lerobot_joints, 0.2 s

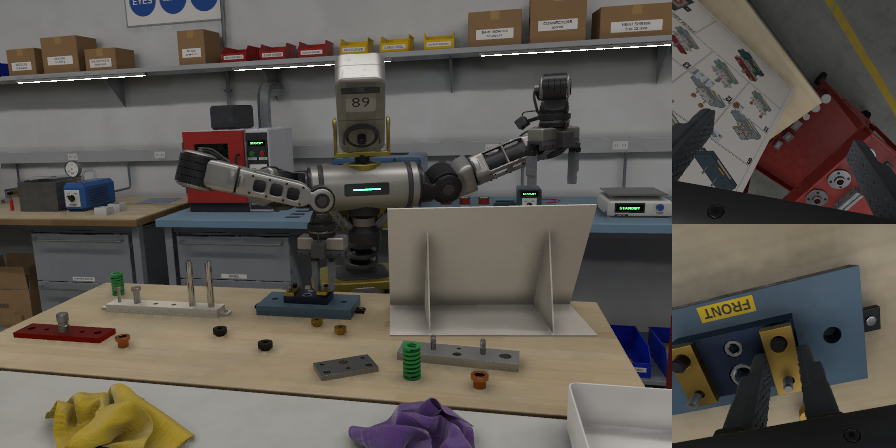R joints 113 43 -112 139 -83 74 -69, 277 -132 62, 0 0 -100, 33 94 0, 23. L joints 162 70 -130 100 -64 115 -134, 335 395 294, 0 0 -100, -33 95 0, 110. Torso joints 392. Base. Camera 1604 -216 467, -98 9 -19, 9 99 -4
{"right_j1.pos": 113.0, "right_j2.pos": 42.6, "right_j3.pos": -111.8, "right_j4.pos": 138.7, "right_j5.pos": -83.2, "right_j6.pos": 73.8, "right_j7.pos": -68.6, "right_grip.pos": 21, "left_j1.pos": 161.7, "left_j2.pos": 70.0, "left_j3.pos": -129.7, "left_j4.pos": 99.6, "left_j5.pos": -64.0, "left_j6.pos": 115.2, "left_j7.pos": -133.6, "left_grip.pos": 100, "t1.pos": 392.0, "forward.pos": 0.0, "left.pos": 0.0, "turn_left.pos": 0.0}

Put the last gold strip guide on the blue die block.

{"right_j1.pos": 112.3, "right_j2.pos": 42.4, "right_j3.pos": -112.4, "right_j4.pos": 138.7, "right_j5.pos": -84.3, "right_j6.pos": 73.4, "right_j7.pos": -68.2, "right_grip.pos": 0, "left_j1.pos": 161.7, "left_j2.pos": 70.0, "left_j3.pos": -129.7, "left_j4.pos": 99.6, "left_j5.pos": -64.0, "left_j6.pos": 115.2, "left_j7.pos": -133.7, "left_grip.pos": 100, "t1.pos": 392.0, "forward.pos": 0.0, "left.pos": -0.1, "turn_left.pos": 0.0}
